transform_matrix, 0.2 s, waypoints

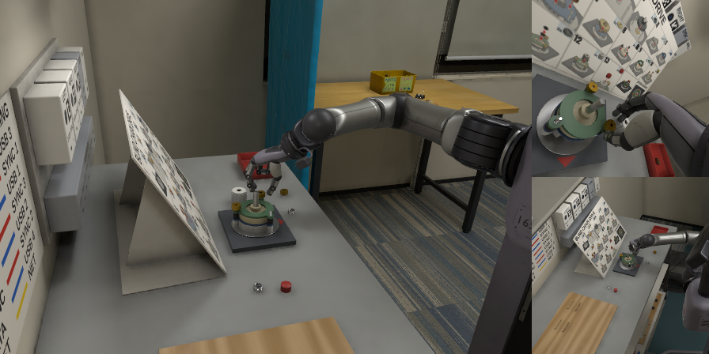R 369 -478 85, 7 -9 -99, 61 -79 12, 26, tips 12 20 105, 20 58 105, 5 58 105, -8 35 50. Base. Camera 872 263 546, -51 -74 -43, -83 56 4
matrix: 0.791 0.608 0.068 0.369 0.612 -0.786 -0.093 -0.478 -0.003 0.116 -0.993 0.085; gripper: 0.026; thumb: 0.012 0.020 0.105; index: 0.020 0.058 0.105; middle: 0.005 0.058 0.105; ring: -0.008 0.035 0.050
base: 0.000 0.000 0.000

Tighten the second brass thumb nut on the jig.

matrix: 0.387 0.916 0.109 0.369 0.922 -0.384 -0.043 -0.478 0.002 0.118 -0.993 0.085; gripper: 0.027; thumb: 0.013 0.019 0.105; index: 0.020 0.059 0.105; middle: 0.005 0.059 0.105; ring: -0.008 0.034 0.054
